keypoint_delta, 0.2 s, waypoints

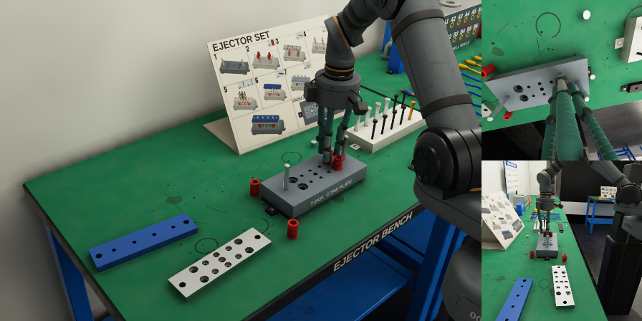R 213 646 993, -1 100 -2, 36 2 93, 28. Base. Camera 722, 0 56 83, 100 0 0

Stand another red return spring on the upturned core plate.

R500498500500501500500501500
